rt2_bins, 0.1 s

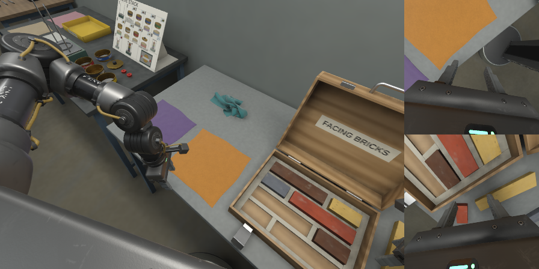R 335 -433 122, 0 0 -100, 72 -69 0, 68. L 362 210 119, 3 -19 -98, -97 -25 2, 60. Base. Head 17 52. Camera 123 23 708, 59 18 -78, 30 -96 0

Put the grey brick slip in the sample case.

0 130 113 128 128 128 115 97 128 128 128 128 128 128 115 128 128 128 128 128
